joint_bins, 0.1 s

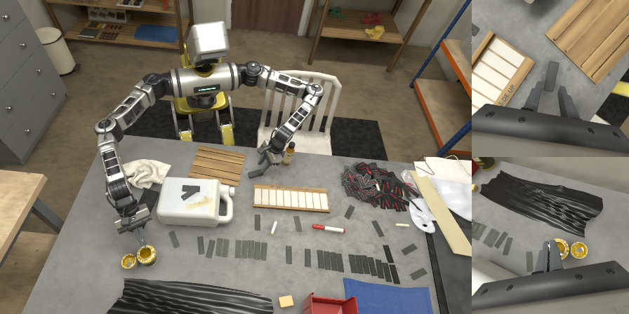R joints 90 43 -82 56 86 -60 -5, 685 -340 861, 58 14 -81, 28 -96 3, 1. L joints 80 60 -85 111 -84 73 -36, 415 188 767, 3 -34 -94, -100 -8 0, 32. Torso joints 244. Base. Camera 1090 -158 1848, -56 18 -81, 25 97 4

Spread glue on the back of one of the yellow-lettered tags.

125 128 128 127 127 131 129 1 128 128 128 128 128 128 128 74 128 128 128 128
